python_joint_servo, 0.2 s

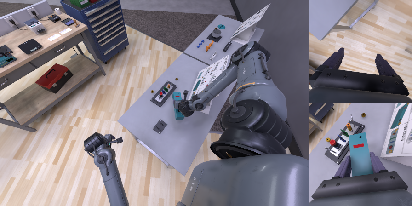R joints 28 84 -98 119 15 -68 -52, 263 -516 122, 37 -56 -74, -83 -56 0, 56. L joints 15 -9 -32 84 16 -101 51, 464 -9 147, -1 -5 -100, -56 83 -3, 94. Torso joints 633. Base. Camera 193 -55 897, 24 -40 -88, -86 -52 0
right.servo_j([0.481, 1.471, -1.716, 2.081, 0.265, -1.191, -0.899])
right.gripper.move(0.056)
left.servo_j([0.270, -0.159, -0.550, 1.465, 0.271, -1.766, 0.897])
left.gripper.move(0.094)
torso.move(0.633)
base.move(0.000, 0.000, 0.000)

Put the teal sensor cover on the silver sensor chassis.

right.servo_j([0.500, 1.478, -1.558, 2.070, -0.237, -1.201, -0.486])
right.gripper.move(0.046)
left.servo_j([0.270, -0.161, -0.550, 1.463, 0.271, -1.766, 0.896])
